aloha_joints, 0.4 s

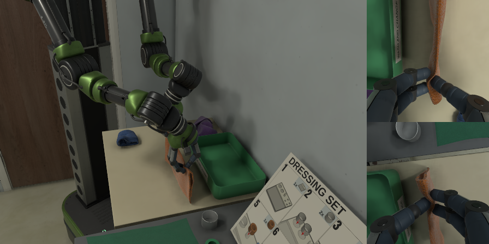R joints -9 27 67 39 -68 119, 667 -54 961, 5 10 -99, -45 -89 -11, 0, tips 0 -5 144, 12 11 146, -12 12 145. L joints -19 15 88 35 -105 91, 510 27 962, 4 10 -99, -45 -89 -11, 0, tips 0 12 144, 12 -5 146, -12 -4 145. Torso joints 767. Base. Camera 1216 -578 1564, -63 59 -50, 67 74 2
[-0.327, 0.256, 1.534, 0.607, -1.832, 1.580, 0.00, 0.000, 0.012, 0.144, 0.012, -0.005, 0.146, -0.012, -0.004, 0.145, -0.151, 0.472, 1.163, 0.686, -1.188, 2.075, 0.00, 0.000, -0.005, 0.144, 0.012, 0.011, 0.146, -0.012, 0.012, 0.145, 0.767, 0.000, 0.000, 0.000]

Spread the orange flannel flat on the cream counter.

[-0.492, 0.234, 1.490, 0.393, -1.702, 1.649, 0.00, 0.000, -0.010, 0.133, 0.012, 0.012, 0.137, -0.012, 0.013, 0.137, -0.041, 0.363, 1.181, 0.949, -1.125, 1.835, 0.00, 0.000, 0.015, 0.132, 0.012, -0.007, 0.138, -0.012, -0.003, 0.139, 0.767, 0.000, 0.000, 0.000]
